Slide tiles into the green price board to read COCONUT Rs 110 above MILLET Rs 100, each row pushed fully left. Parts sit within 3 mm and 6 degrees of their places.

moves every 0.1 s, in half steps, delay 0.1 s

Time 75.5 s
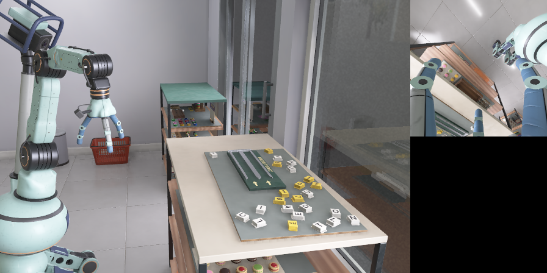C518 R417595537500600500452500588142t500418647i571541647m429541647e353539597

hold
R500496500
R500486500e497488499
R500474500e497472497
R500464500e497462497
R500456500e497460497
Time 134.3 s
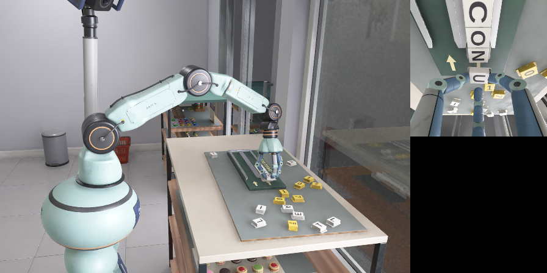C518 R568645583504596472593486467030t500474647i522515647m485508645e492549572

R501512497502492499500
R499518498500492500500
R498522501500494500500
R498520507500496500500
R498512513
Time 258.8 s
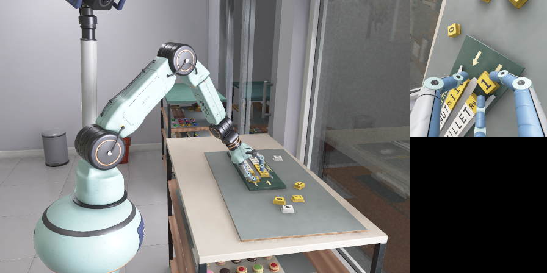C518 R554645593558581507419559491055t500470647i527515647m466528649e477527551

R512478471501536502500m506489498
R520484456502556508500m506489498
R524486444506570513500m504493499
R526490437509576516500
R527496433511576522500
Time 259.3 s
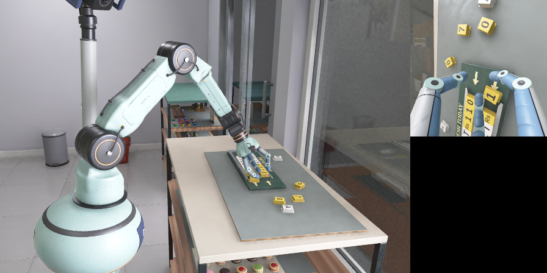C518 R559640577545587480424549543047t500470647i527515647m473516647e479528549

R529504432516572524500
R528512430523570526500
R528518430527564527500
R528524430534558527500
R524526438534546523500
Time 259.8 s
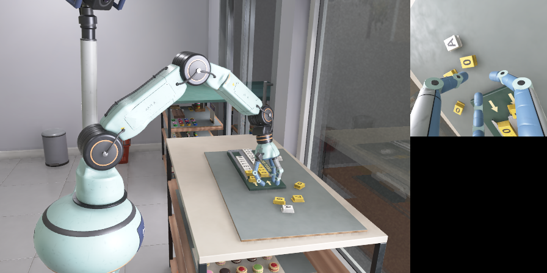C518 R566644560511598484453519586046t500470647i527515647m473515647e492536539

R519522448531536518500
R513516467522522510500
R506508486512510505500
R501504496
hold
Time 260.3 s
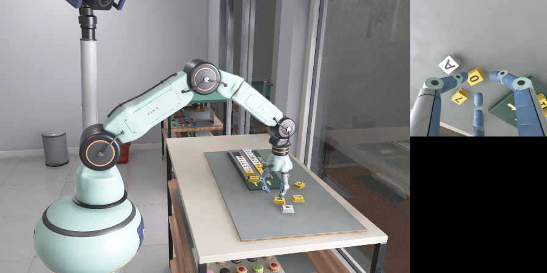C518 R569648553500600500469500595046t500470647i527515647m473515647e498540530

hold
R500514500
R498528501
R498532501
R500530500t500507500i494497500m506497500
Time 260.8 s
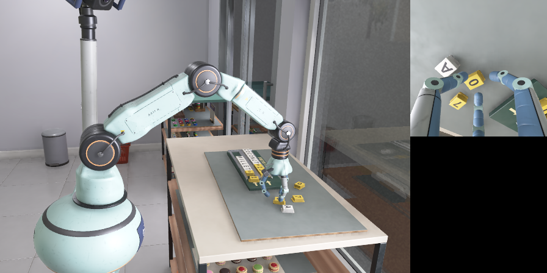C518 R568652553500600500469500595046t500470647i527515647m473515647e499542531

R500522500t500513500i489494500m511494500
R500508500t500513500i489494500m511494500
R500502500t500510500i489494500m508495500
Rt500503498i498499499m504496498
Rt500505496i498499497m507494495
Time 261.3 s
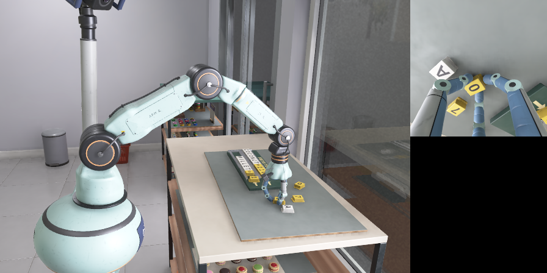C518 R568655553500600500469500595026t500479648i515508647m480514649e500543531

hold
R500500500
R500494500m505493497
R500486500
R499474503500498500500
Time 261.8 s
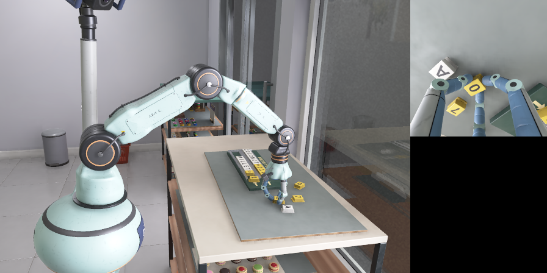C518 R568654553500600500469500595025t500479647i514508644m481514647e500543531

R495466506500496500500
R486470521498490501500
R473478542499482503500
R456486568501472502500
R443488587500466500500
